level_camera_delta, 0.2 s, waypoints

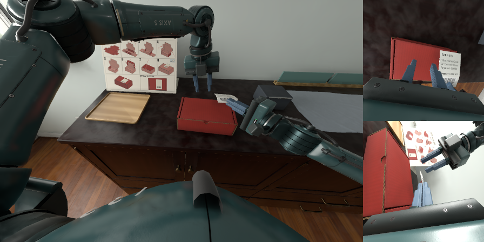R 176 265 349, -58 5 81, 2 -100 8, 0. L 85 251 425, 19 98 6, 97 -18 -15, 36. Base. Head 9 46. Camera 400, 0 72 70, 100 0 0

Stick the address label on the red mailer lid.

R463509494500499500499 L500500500 B500500500 E501500
